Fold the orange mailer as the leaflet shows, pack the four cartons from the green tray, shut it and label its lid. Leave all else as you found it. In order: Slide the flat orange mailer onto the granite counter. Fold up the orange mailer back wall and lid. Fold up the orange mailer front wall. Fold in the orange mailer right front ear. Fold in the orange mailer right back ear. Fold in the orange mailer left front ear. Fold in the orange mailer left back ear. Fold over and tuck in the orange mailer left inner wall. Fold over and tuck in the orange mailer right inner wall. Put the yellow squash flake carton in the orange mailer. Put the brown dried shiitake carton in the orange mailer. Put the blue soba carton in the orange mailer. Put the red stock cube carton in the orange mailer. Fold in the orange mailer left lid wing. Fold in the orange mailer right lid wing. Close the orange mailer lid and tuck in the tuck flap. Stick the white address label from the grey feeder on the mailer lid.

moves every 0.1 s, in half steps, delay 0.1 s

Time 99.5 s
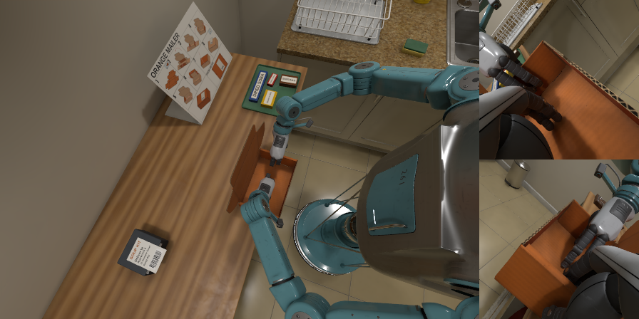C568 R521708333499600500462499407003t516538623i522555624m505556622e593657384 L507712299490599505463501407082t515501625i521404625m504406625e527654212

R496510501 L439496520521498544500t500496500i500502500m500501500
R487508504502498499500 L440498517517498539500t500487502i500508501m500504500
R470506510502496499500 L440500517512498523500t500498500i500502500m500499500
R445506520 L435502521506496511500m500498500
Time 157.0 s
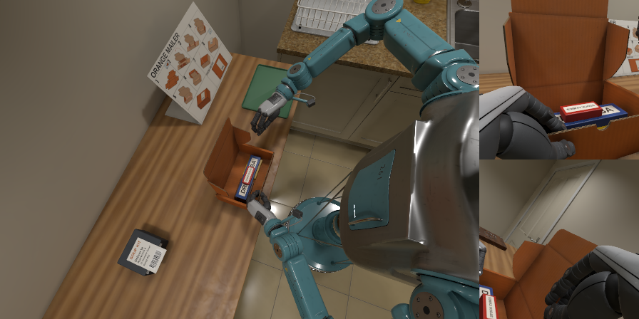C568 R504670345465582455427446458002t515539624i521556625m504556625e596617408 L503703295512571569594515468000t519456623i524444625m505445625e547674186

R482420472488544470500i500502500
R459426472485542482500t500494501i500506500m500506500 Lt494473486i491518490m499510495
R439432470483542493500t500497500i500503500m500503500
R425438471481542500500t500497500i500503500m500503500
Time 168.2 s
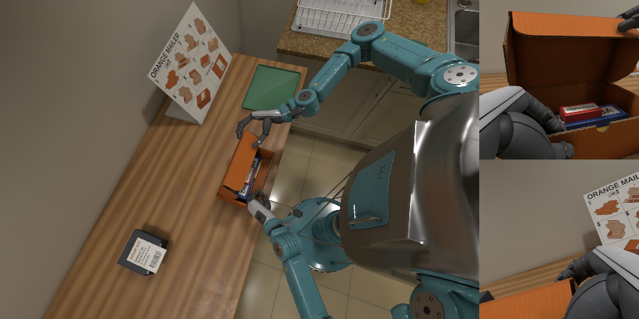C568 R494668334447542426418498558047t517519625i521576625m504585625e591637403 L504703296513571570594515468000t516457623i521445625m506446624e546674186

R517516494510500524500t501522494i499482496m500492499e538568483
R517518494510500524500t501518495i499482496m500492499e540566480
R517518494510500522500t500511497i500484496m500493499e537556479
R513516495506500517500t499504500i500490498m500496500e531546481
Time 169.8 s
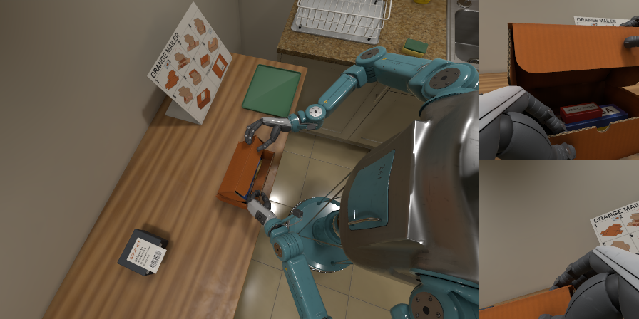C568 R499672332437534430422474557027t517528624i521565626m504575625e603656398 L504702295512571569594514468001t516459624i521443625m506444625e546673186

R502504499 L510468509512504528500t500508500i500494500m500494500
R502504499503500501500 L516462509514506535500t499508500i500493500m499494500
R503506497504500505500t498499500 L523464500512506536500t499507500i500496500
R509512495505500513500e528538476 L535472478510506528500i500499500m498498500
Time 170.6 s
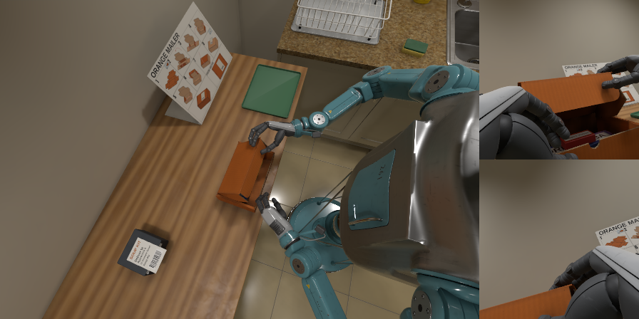C568 R503675331432527431428458555029t517527624i522566626m504575625e613668389 L511691288494564577580549465019t515470624i521435625m504436625e561673177

R510522499506502511500e552566398 L495496468500502506500
Re529540429
Re513522458
Re507512472
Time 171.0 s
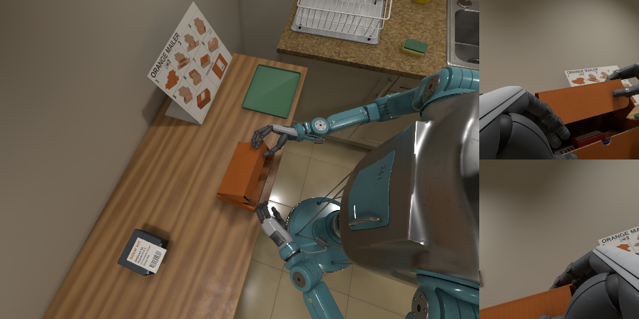C568 R505678330430524432431451553029t517526624i522566626m504575625e623681371 L510690282492564577577553464020t515470624i521435625m504436625e563669171

hold
Re504506486
hold
Re502506489
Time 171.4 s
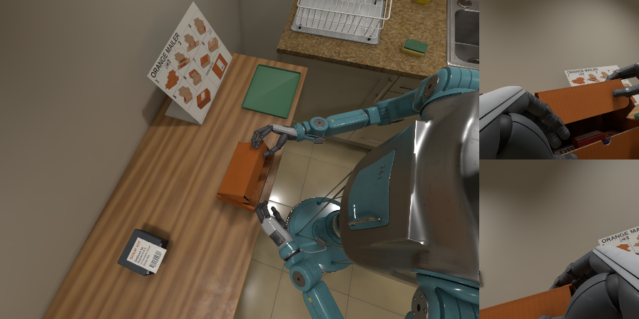C568 R505678330430524432431451553030t517526624i522566626m504575625e624683367 L510690282492564577577553465020t515470624i521435625m504436625e563669171

R502508499501500504500 L495498487499500503500t500502500i500499500m500499500
R511524496506500519500e520528415 L484492446498500511500
R520540495513502532500t499500500i500499499e521534375 L468488414498500518500i500499500m500498500
R521546495514502535500t499500500i500499500e509526377 L454488410499498522500
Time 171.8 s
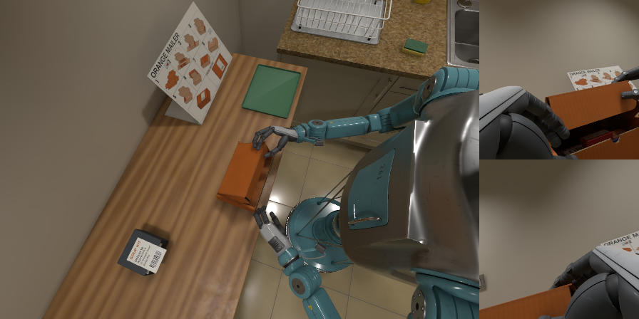C568 R506681329429520433435444551030t517526624i522566626m504575625e626686359 L508689275489564576574556464022t515472624i521434625m504435625e564666168

R519546494512502530500t500499500i500501500m500501500 L438490424501494523500
R517542494508502518500t500498500i500501500m500502500 L422492444504488524500
R514532493506504504500t500499500m500501500 L407494458506484523500t500501500i500499500
R511516488504510482500t499498500m500501500 L399496465506480525500
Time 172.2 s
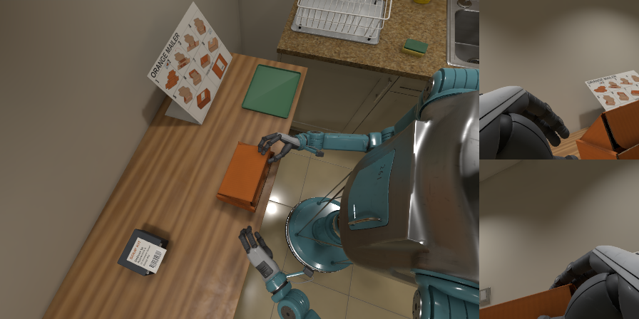C568 R510689328425512435447430547033t518525624i522568626m504577625e627690340 L493687260474560576566568469023t515472624i521434625m504433625e569662163

R507502485502514463500t499496500i500503500m500503500 L394496468507478525500
R509496484503514453500t498488500i499514499m500509499 L395496470508478525500
R512496485503516448500t498494500i499510499m500503499 L395496472508480523500t500501500m500499500
R511500490505516446500t499492500i499509499m500506499e483468637 L394498473508480523500
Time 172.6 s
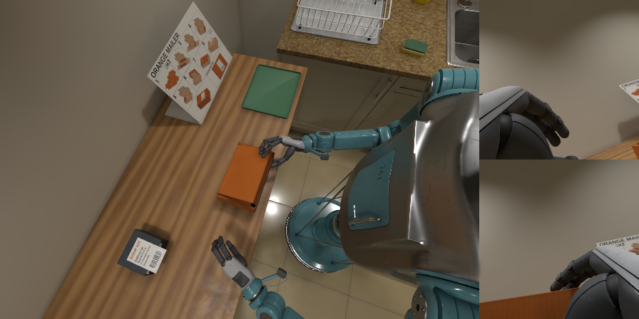C568 R512690325426534442435444551049t517518624i521577626m504586625e634688346 L471685253454549574556581482024t515473624i521433625m504433625e566672174

R512508492507516445500m500503500e456470608 L402498474507482521500
R510518492511514446500t499494500i500504500m499505500 L435500482505486515500
R509518495513512451500m499503500 L467500490503492508500
R507518496509506465500 L489500498
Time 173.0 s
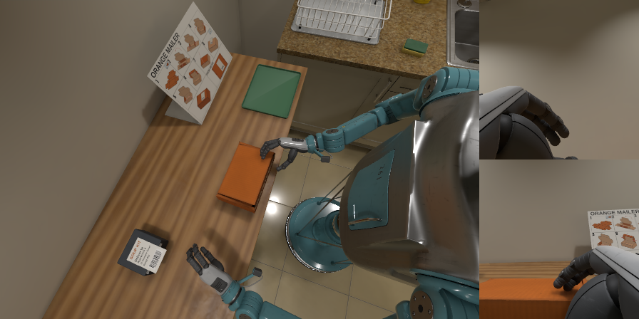C568 R515692323438563453424468556061t515511624i521583625m505592625e627682368 L453684249440539570547588491025t515473624i521433625m504433625e558679186

R505516496505504477500t500498500
R504518499m499497500
R504516499
R504518501m498495500
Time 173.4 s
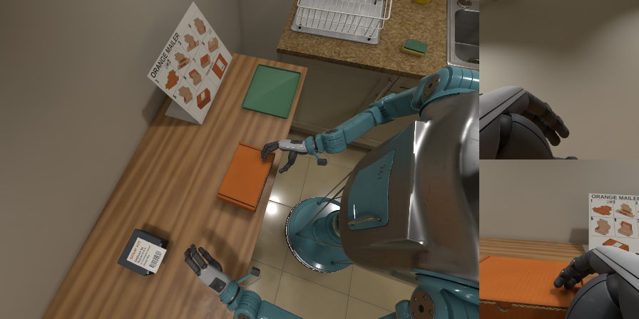C568 R516696323447572456421477557065t515509624i521584625m505594625e621682369 L452684248440538570547588492025t515473624i521433625m504433625e557679188

R502512499500500500500m499495500
R502506499m498494501
R502498499m498493501
R502492499m498492501
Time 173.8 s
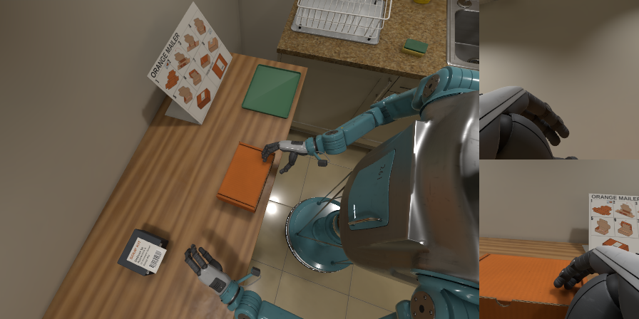C568 R517697323446572457422475557065t515509624i521584625m505594625e623682369 L452684248440539570547588492025t515473624i521433625m504433625e557679188

R500480500m499492500e489496510
R498456501e479494513
R496440508503496501500t500503500i500498500m501496500e472488524
R491442524508482504500t500502500i500499500m501499500
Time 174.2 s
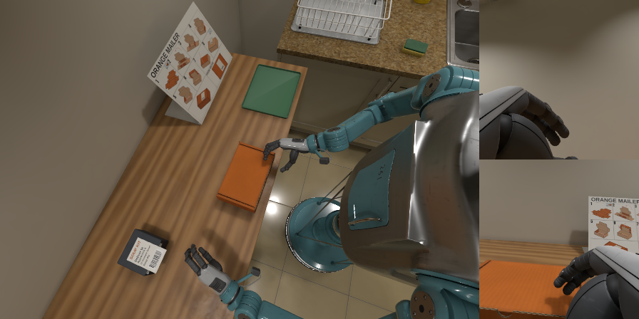C568 R517690323447572456421476557061t515509624i521584625m503586625e620682370 L452684248440539570547588492025t515473624i521433625m504433625e557679188

R485458543515468506500t500508500i500495500m501498500
R478478560522454509500t500503500i500497500m500497500
R474492572527444512500t500504500i500495500m500491500 L500500500
R475496574527442512500t500504500i500495500m500490500
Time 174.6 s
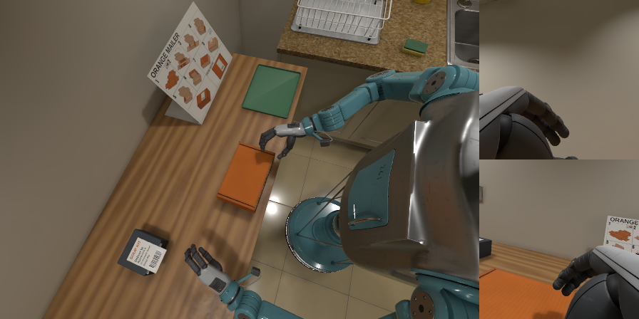C568 R514683332455576453411466531052t515514624i521580625m504582625e616670387 L452684248440538570547588492025t515473624i521433625m504433625e557679188

R476494572525448511500t500506500i500493500m500494500
R482494553517464507500t500509500m500495500
R490496533508480506500t500503500i500496500m500495500
R495500516505486502500t500503500i500496500m500495500e489470512
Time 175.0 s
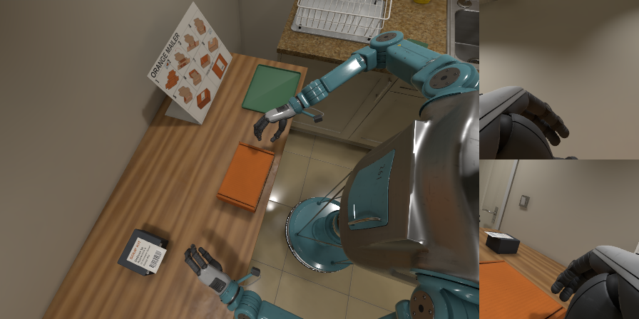C568 R510682345465581453409458496036t516522624i521573625m504573625e611646404 L452684248440539570547588492025t515473624i521433625m504433625e557679188

R496502512504488501500t499500500i500498500m500499500
R496500512505488502500t500507499i500496499m500498499
R496500508505486502500t500501500i500499500m500499500
R496498506504486501500t500504500i500498500m500498500
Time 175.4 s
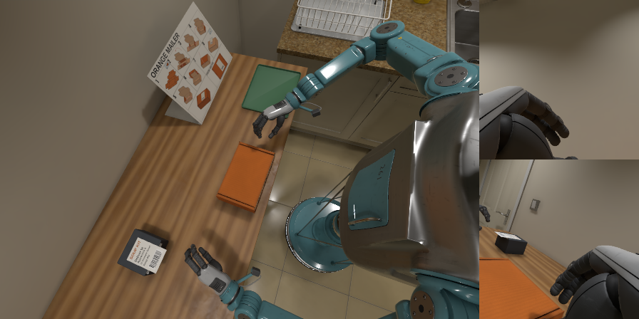C568 R509682347467582452411457487029t515525624i521569625m504569625e608639407 L452684248440539570547588492025t515473624i521433625m504433625e557679188

R493498515505492502500t501512497i500492498m500495498e466434512
R486500515506496504500t500502500i500499500m500499500e455426509
R491502516505492502500t500496501i500502501m500501501e449416500
R496500525509484501500t499498501i500500501m500498501
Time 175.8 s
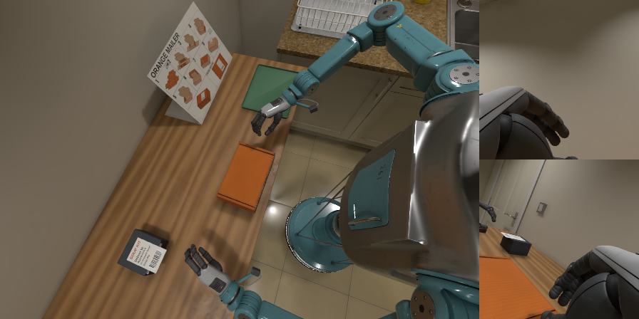C568 R507682350468582453413455480020t516531623i521565624m504566625e601626409 L452684248439538570547588492025t515473624i521433625m504433625e557679188

R496500537514474504500t500502500i500499500m500499500
R488498546516468505500t500501500i500499500m500498500e444424477
R485498549519464506500t500501500i500499500m500499500e447454476
R481498557523454507500t501509498i500494499m500496499e447476476
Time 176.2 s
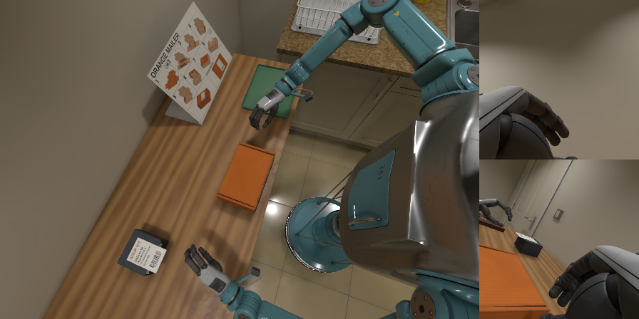C568 R505682358474586456421455459021t515529624i521566625m504565625e589608406 L452684248440539570547588492025t515473624i521433625m504433625e557679188

R476498567527446510500t500503500i500497500m500496500e444498473 Le499502496
R475500574529442511500t500502501i500497501m500496501e442522471 Le503502508
R476498572529444511500i500498501m500496501e444536471
R486500551521460506500t499502501i500496500m500495500e458534476
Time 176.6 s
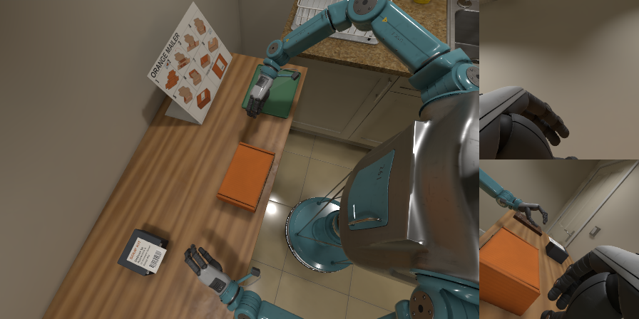C568 R501681372482592464447461425013t516533624i521562626m504561626e578607400 L452684248440539570547588492025t515473624i521433625m504433625e557679188

R493500528511478502500t499504500i500494500m500494499e480522486
Rt500505500i500495500m500494500
Rt500505500i500494500m500495500
Rt500505500i500494500m500496500
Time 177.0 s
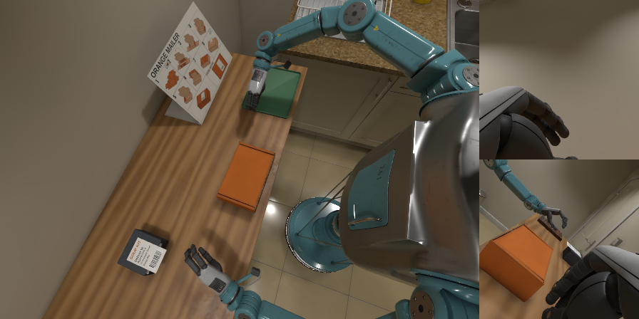C568 R499681378485594469459466415002t515537625i521556626m504554626e572612397 L452684248440539570547588492025t515473624i521433625m504433625e557680188

Rt500505500
Rt501507498i500495498m500497499
Rt501515494i499489495m500495497 B500504498
Rt502515494i499489495 B499514493
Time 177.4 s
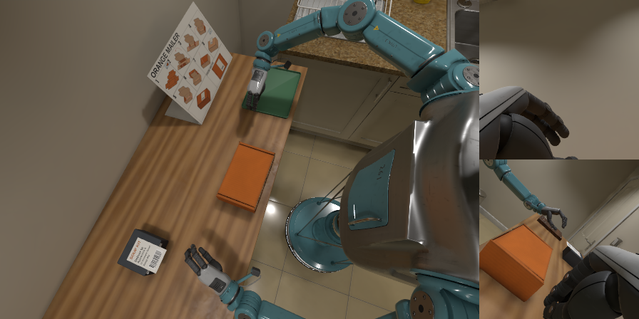C568 R499681378485594469459466415000t515542624i521551626m504550625e573612397 L452684248440539570547588492025t515473624i521433625m504433625e557680188

Rt501508497i499493497m500498499 B499528485
Rt501502499i500497499m500500501 B499542478
B498552472
Rt501502499i500497499m500499500 B498557470
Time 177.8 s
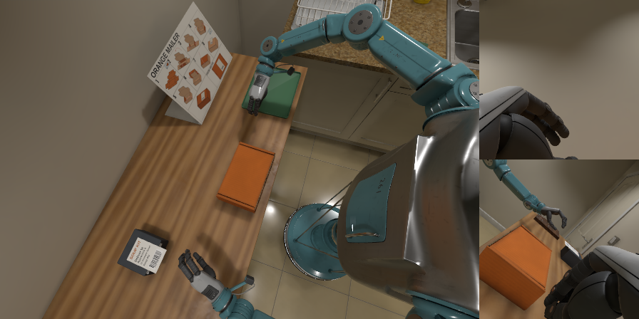C568 R501681370484594470455466418000t515542624i521551626m504550625e574612388 L447684243443539573546588489025t515473624i521433625m504433625e551680180

Ri500497499 B499558469
B499554471
B499546475
B499535481
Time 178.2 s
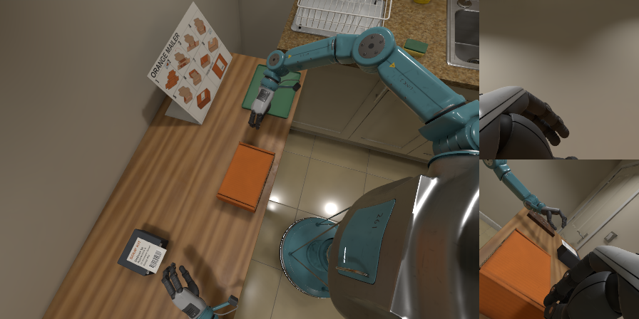C568 R502681355481594472447466422000t515541624i522551626m504549625e577612367 L437685234450538578545588485025t515473624i521433625m504433625e534680162

B499521488
hold
hold
hold
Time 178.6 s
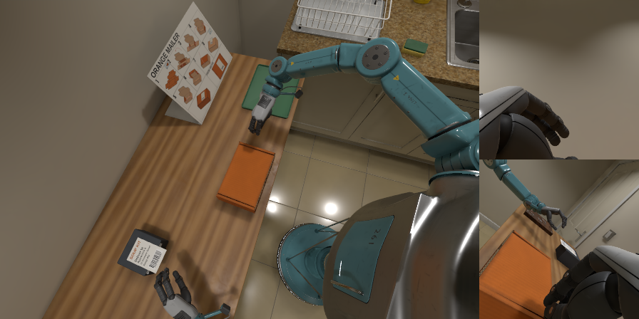C568 R502681351480594472445466424000t515541624i522551626m504549625e578612358 L433684232453538579545588484025t515473624i521433625m504433625e526680155

hold
hold
hold
hold
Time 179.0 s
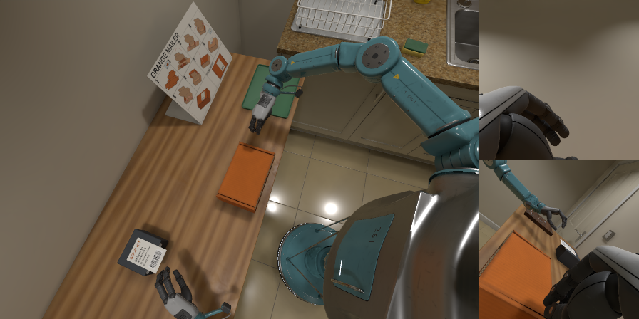C568 R502681351480594472445466424000t515541624i522551626m504549625e578612358 L434684232452538579545588484025t515473624i521433625m504433625e527680155

hold
hold
L480522509t500501500
L459542518t500497500i500502500m500501500
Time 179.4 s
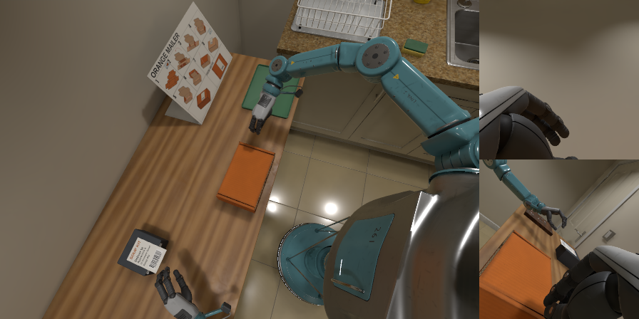C568 R502681351480594472445466424000t515541624i522551626m504549625e578612358 L433685232452538579544588484025t515473624i521433625m504433625e527680155

L449552523t500500501i500501500
L451550522498500501500t500498500i500502500
L458536519t501491498i500506498m500503499
L467520514t500498500i500501500m499500500
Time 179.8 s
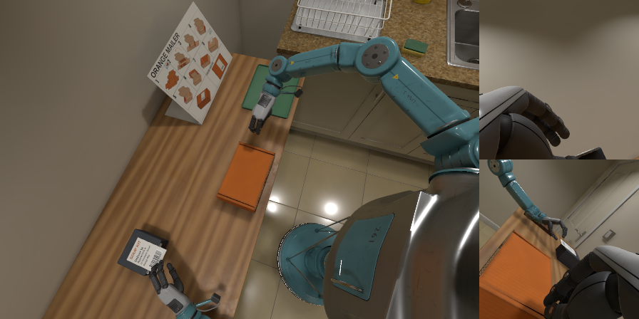C568 R502681352480594472445466424000t515541624i522551626m504549625e578612358 L423695237452538579544588484023t515472624i521435625m504434625e518680166

L472510511t500495499i500502500m500501500
L474506510t500502501i500498501m500499501
Lt500504501i500498501m500500501
L495500503
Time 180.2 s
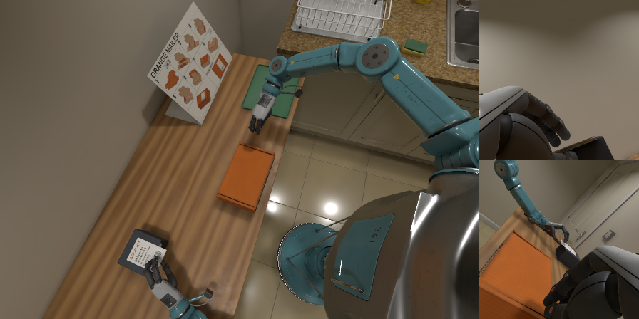C568 R502681352480594472445466424000t515541624i522551626m504549625e578612358 L417697239452538579544588484018t516468624i521437625m504434625e512677173

hold
Lt500497500i500503500m500503500
Lt500495500i500506500m500506500
Lt500495500i500506500m500506500
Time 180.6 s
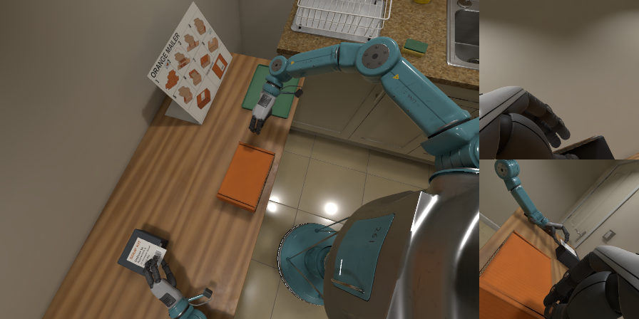C568 R502681352480594472445466424000t515541624i522551626m504549625e578612358 L417697239452539579544588483019t516470624i521437626m504436626e511677174

Lt500496500i500506500m500506500
Lt500496500i500506500m500506500
Lt500496500i500507499m500501499
Lt499496500i500506499
